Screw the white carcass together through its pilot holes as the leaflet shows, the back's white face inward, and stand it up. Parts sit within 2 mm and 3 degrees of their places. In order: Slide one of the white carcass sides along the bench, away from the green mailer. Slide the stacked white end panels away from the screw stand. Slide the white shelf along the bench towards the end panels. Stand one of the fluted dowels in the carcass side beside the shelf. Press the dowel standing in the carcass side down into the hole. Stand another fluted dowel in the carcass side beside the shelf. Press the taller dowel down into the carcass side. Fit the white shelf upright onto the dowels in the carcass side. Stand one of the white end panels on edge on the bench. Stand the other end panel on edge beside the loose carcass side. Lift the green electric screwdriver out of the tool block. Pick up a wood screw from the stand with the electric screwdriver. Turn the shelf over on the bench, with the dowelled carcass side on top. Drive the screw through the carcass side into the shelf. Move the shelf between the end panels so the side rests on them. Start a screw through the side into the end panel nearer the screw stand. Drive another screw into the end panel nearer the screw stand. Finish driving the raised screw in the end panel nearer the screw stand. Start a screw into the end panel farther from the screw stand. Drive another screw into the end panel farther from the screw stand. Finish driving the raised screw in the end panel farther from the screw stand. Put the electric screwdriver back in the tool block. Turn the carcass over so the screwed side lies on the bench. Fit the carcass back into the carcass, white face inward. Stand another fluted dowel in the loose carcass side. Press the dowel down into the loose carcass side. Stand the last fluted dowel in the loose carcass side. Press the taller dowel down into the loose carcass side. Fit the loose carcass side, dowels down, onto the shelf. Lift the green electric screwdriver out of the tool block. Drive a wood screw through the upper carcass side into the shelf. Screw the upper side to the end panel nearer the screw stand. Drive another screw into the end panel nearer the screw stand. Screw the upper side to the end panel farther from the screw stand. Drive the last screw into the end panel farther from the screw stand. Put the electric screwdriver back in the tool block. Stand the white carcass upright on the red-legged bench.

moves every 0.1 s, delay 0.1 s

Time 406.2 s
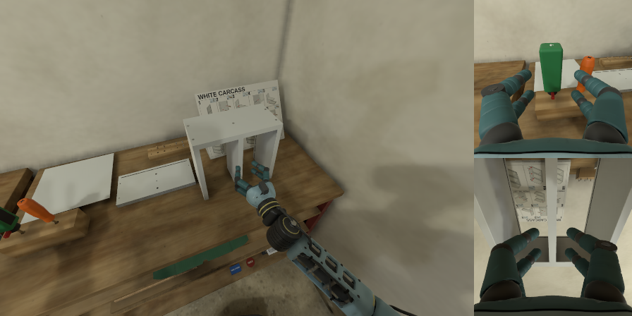C545 R511610349463500593407500463040t518472631i519528631m481528631r481472631e585618245 L345608294475518595597502525062t519539631i519460631m481461631r481539631e394557186 E497545

hold
hold
hold
R502500500 L500500500
R503500500
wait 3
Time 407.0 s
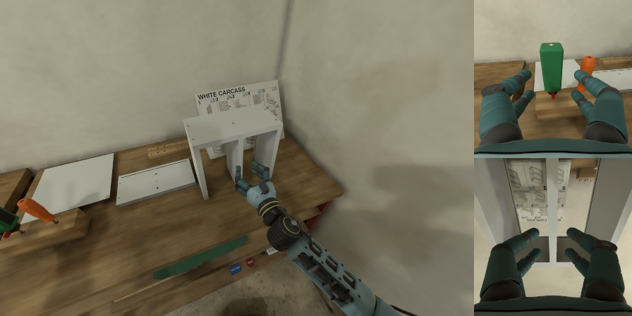C545 R511611350463500593407500463040t518472631i519528631m481528631r481472631e586618245 L345608294476518595597502524062t519539631i519460631m481461631r481539631e393557187 E497545

hold
R499500504
R497500510
R494500517
R491500523
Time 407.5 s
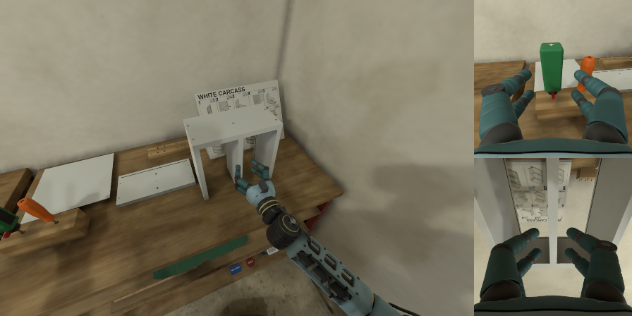C545 R510611351463500593407500463040t518472631i519528631m481528631r481472631e585618246 L345608294475518595597502524062t519539631i519460631m481461631r481539631e393557187 E497545

R490500527
R488500529
R488500530
R488500530
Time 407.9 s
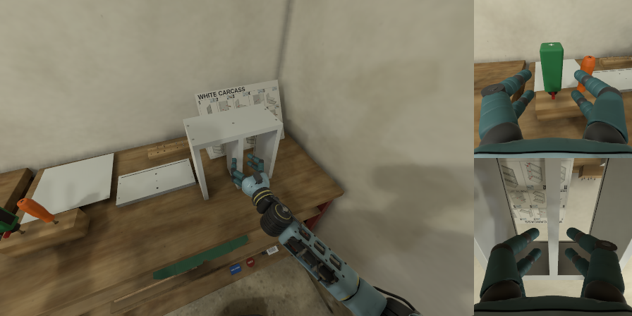C545 R507611360463500593407500463040t518472631i519528631m481528631r481472631e581619252 L345608294475518595597502525062t519539631i519460631m481461631r481539631e393557186 E497545

R488499530
R489499530
R490499527
R491499524
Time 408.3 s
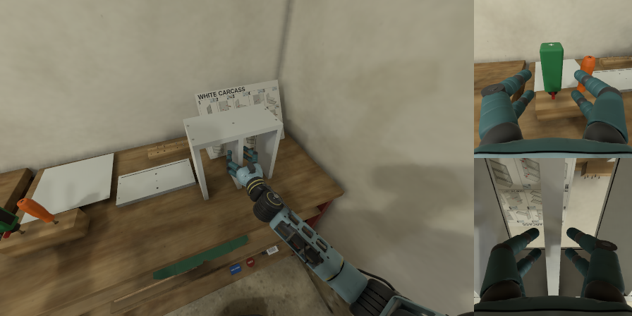C545 R503611369463500593407500463040t518472631i519528631m481528631r481472631e575618260 L345608294475518595597502525062t519539631i519460631m481461631r481539631e394557186 E497545

R493499519
R495499514
R498499508
R499499504
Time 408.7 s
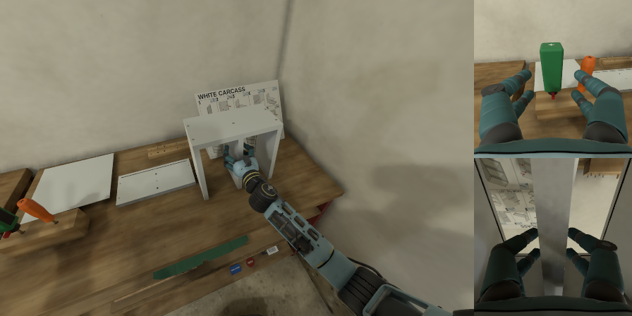C545 R501611376463500593407500463040t518472631i519528631m481528631r481472631e571617266 L345608294475518595597502525062t519539631i519460631m481461631r481539631e394557186 E497545

hold
hold
hold
Rt500505500i500495500m500495500r500505500
hold
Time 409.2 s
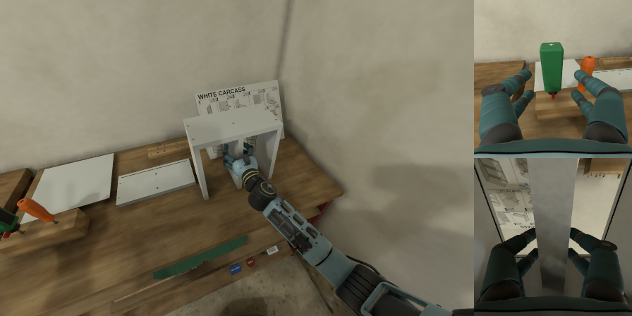C545 R500611376463500593407500463040t518472631i519528631m481528631r481472631e570616267 L345608294475518595597502524062t519539631i519460631m481461631r481539631e394557186 E497545

Rt500505500i500495500
Rt500505500i500495500m500495500r500505500
Rt500505500i500495500m500496500r500505500
Rt500505500i500495500m500496500
